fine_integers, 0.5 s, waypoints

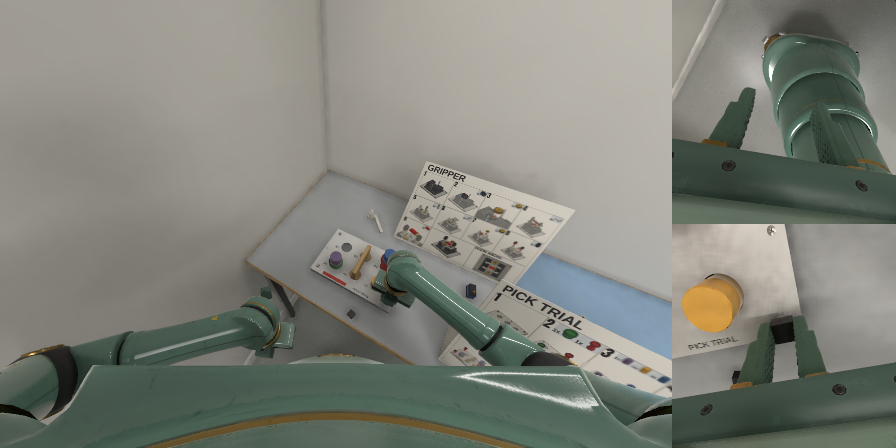R 323 -159 50, 0 0 -100, -50 -87 0, 19. L 201 152 86, 0 1 -100, -7 -100 -1, 54. Base. Head 0 53. Camera 97 0 737, 60 0 -80, 0 -100 0
32313,-15863,4958,30302,-8151,-34,1936,20149,15229,8600,-31343,1119,-46,5361,0,0,0,16,9260

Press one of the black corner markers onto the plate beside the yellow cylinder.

32340,-15729,2898,30309,-8162,-1,947,20151,15217,8602,-31343,1120,-46,5361,1,0,0,34,9253
